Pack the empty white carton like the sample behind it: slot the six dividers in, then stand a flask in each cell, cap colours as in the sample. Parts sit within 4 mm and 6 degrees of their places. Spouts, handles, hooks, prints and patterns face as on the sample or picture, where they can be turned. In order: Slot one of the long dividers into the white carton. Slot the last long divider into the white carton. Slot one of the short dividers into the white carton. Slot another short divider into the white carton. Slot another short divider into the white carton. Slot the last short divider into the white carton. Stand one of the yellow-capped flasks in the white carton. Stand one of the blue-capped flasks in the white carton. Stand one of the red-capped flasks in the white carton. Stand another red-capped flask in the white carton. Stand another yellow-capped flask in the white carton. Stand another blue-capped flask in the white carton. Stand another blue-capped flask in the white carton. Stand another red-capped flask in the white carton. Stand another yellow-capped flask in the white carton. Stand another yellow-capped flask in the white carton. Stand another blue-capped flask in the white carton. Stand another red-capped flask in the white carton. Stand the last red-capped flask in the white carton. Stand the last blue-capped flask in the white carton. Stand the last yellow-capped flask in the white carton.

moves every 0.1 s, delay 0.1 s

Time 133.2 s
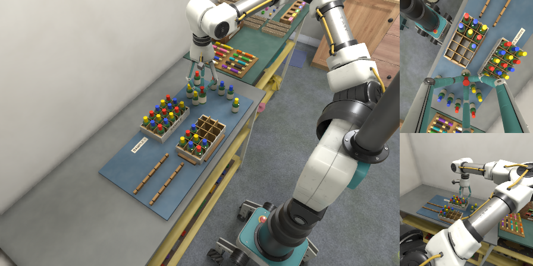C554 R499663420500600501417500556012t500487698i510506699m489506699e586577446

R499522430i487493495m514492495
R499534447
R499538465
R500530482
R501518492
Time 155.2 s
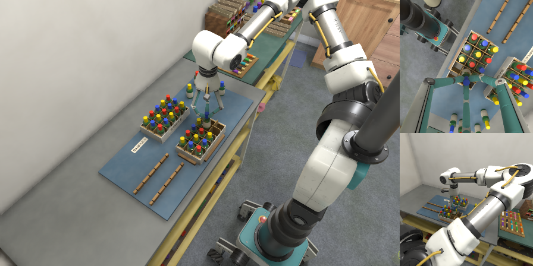C554 R504677402500600500417500556012t500487698i511506699m490506699e581581446

R500530499
R500534498
R500534498e492515505
R500526498
R500518498501500501500
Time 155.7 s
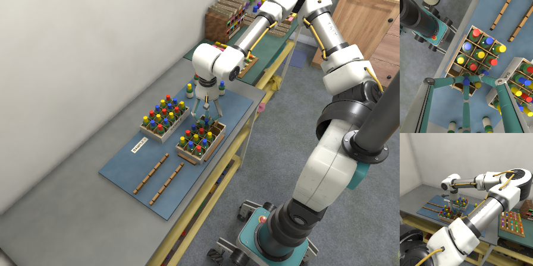C554 R504688402500600500417500556012t500487698i511506699m490506699e578585447

R500510498
hold
hold
hold
hold
Rt500505498i492495497m509495497
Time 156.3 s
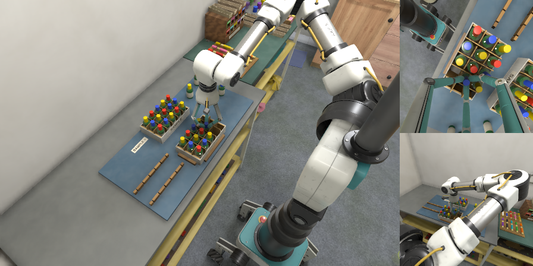C554 R504692402500600501417499556012t500487698i511506699m490506699e576587448

R500498499t500501500i500500501m500500501
Rt500499500i501501500m499501500
R500497499t500499500i501501500m499501500
R500491499t500498500i501501499m499501499
R501484502t500497500i502501500m498501500
R503479516t500495500i504502500m494503500
R506479533i504502500
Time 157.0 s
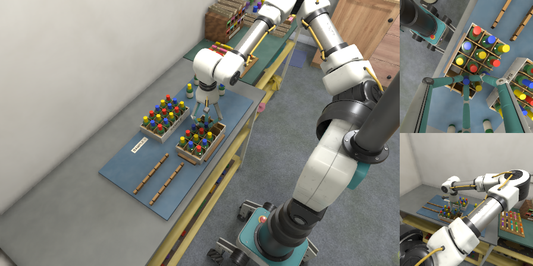C554 R504690403500600501417499556018t500484698i514508699m488507699e577586448

R508483552t500497501i503502500e536504514
R510489564m498501500e540509516
R511494570t500499501i501501501e539513516
R511497573e536516515
R511499574e534515513
